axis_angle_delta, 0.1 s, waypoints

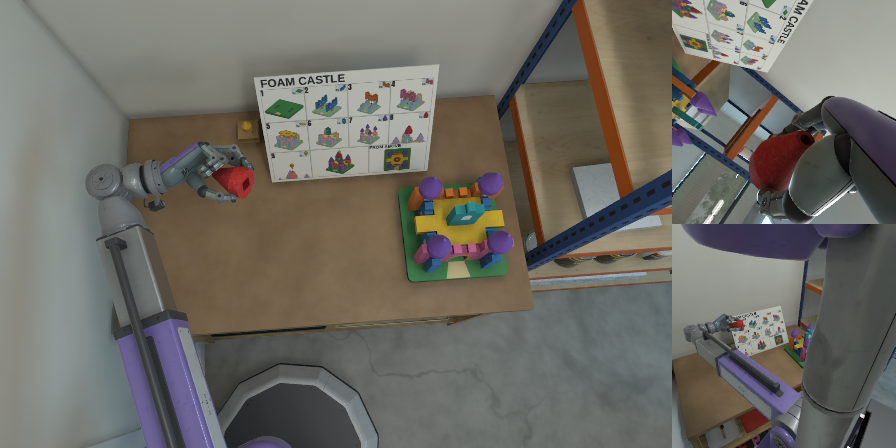R 587 -255 1181, -77 -64 -2, 64 -77 -1, 51, tips 16 14 122, 24 80 123, 6 80 123, -8 28 64, -17 31 56. Base. Camera 212 -282 2004, 25 -12 -96, -44 -90 0

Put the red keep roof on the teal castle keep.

position: 0.0 0.1 -0.4; rotation: -0.73 0.68 -0.08 3.7; gripper: 3.6; thumb: 0.0 1.2 -0.2; index: -0.1 -0.7 0.0; middle: 0.0 -0.7 -0.1; ring: 0.0 0.0 -0.1; little: 0.1 0.0 0.1
base: 0.0 0.0 0.0
